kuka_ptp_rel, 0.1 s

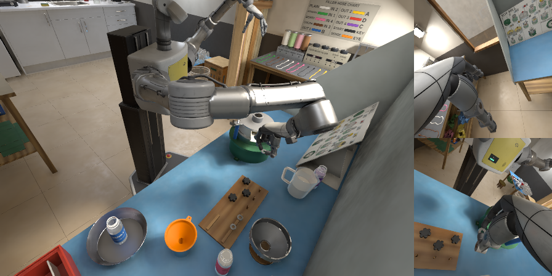R joints 98 66 -89 87 144 -95 -102, 578 -278 984, -1 -1 -100, -78 62 0, 5, tips 17 36 123, 18 66 124, 7 48 68, -11 47 60. L joints -28 93 76 115 102 -98 25, 386 555 1197, 0 0 -100, -100 0 0, 104, tips 9 10 133, 25 -112 135, 7 -113 135, -11 -113 131. Torso joints 611. Base. Camera 502 -834 1464, -19 74 -65, 95 30 7

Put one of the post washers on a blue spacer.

R: PTP_REL {A1 0.68, A2 -1.86, A3 0.88, A4 -0.52, A5 0.31, A6 1.42, A7 3.49}
R: GRIP(0.0)
